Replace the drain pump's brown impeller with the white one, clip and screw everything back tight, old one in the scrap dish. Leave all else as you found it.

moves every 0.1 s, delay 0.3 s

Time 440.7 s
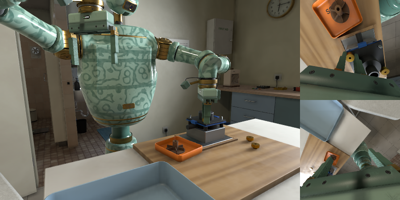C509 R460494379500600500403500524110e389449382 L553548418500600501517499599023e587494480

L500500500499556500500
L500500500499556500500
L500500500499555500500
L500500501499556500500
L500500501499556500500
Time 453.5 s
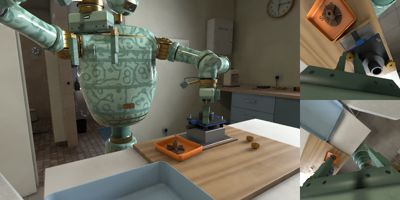C509 R460494379500600500403500524110e389449382 L553548418500600500536500593022e587495480

L500500501499535500500e497509502
L500500501500535500500
L500500501500534500500
L500500501499526500500
L500500501499517500500
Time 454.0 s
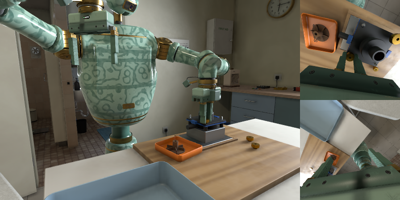C509 R460494379500600500403500524110e389449382 L553548418500600500584500554022e586497481

L500501501500513500500
L500501501500512500500
L500501501500512500500
L500501501500512500500
L500501501500512500500
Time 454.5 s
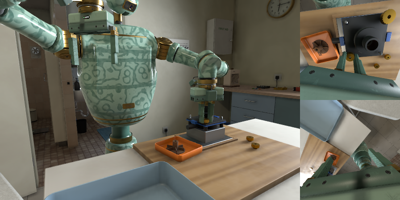C509 R460494379500600500403500524110e389449382 L553548418500600500599500517022e585500481

L500500500500497500500
hold
hold
hold
hold
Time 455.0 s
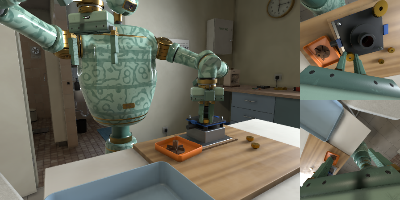C509 R460494379500600500403500524110e389449382 L553548418500600500600500498022e585500481

L500500501500517500500
L500500501500532500500
L500500501500526500500
hold
hold
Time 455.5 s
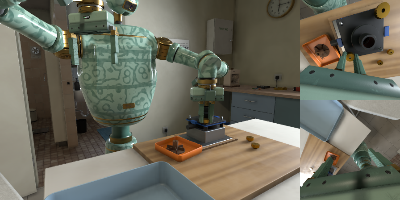C509 R460494379500600500403500524110e389449382 L553548418500600500600500496022e585500481

hold
L500500501500501500514
L500498501500499500500
L500492500500492500500
L501484500500485500500
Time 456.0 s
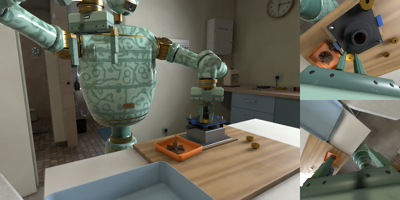C509 R460494379500600500403500524110e389449382 L553548418500600500597500474022e585501481

L504477500501481500500
L510474501501480500500
L524479502500480500500
L539489504500481500500
L547500504500481500500
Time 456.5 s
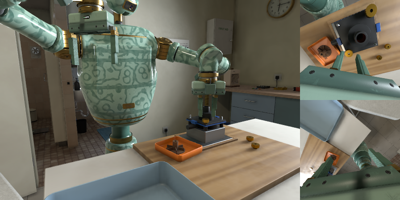C509 R460494379500600500403500524110e389449382 L554541418500600500600500496036e586496481

L550507504500480500500
L549514505500480500500
L547520505500480500500
L544525504500480499500
L541530504500480499500
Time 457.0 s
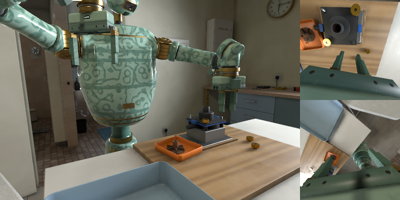C509 R461494379500600500403500524110e389449382 L576539420500600500595500533036e591491489

L533534504500480499500
L525536503500481500500
L514528501500481499500
L505518501500481499500
L500509500500488499500
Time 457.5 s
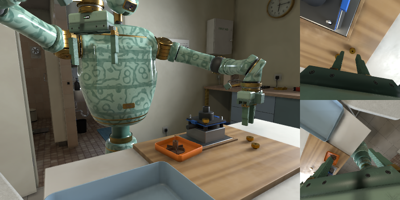C509 R461494379500600500403500524110e389449382 L597554423500600500576500564036e591495494

L499504500
hold
hold
hold
hold
